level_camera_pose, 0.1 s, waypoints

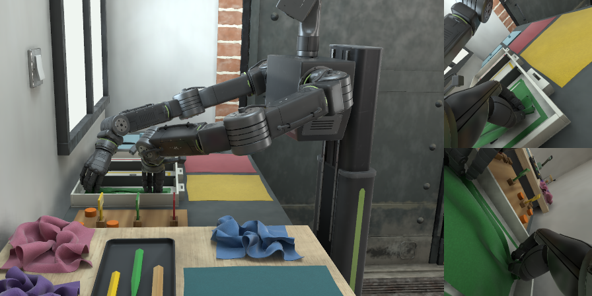R -357 474 1318, -34 94 -3, 4 -2 -100, 0, tips 13 28 104, 21 38 104, 2 37 105, -10 38 102, -23 40 91. L -169 476 1313, 0 100 2, 11 2 -99, 0, tips 13 -36 103, 18 -47 106, 4 -44 105, -11 -40 102, -23 -42 92. Base. Camera 501, 1 25 97, 100 -3 0
R411619579466594497504498400000t500500500i500500500m500500500r500500500l500500500 L458619578500600502511502401000t500500500i500500500m500500500r500500500l500500500 B500500500

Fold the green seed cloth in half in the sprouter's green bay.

R411618578466594497504498400000t501513496i496493497m501497498l500501500 L458619577500600502510502401001t502489496i500508497m500503499r500499500l500499500
